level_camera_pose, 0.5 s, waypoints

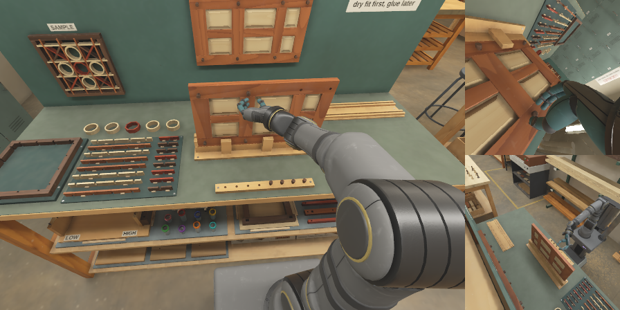R 63 371 548, 5 8 100, -98 17 4, 24, tips 13 21 104, 21 57 105, 5 58 105. Base. Head -5 48. Camera 1494, 0 74 67, 100 0 0
R516593387505508600402517504024t500500500i500500500m500500500 B500500500 E500500

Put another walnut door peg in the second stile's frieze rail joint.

R528602375535558574415487551024t499499500 E499500
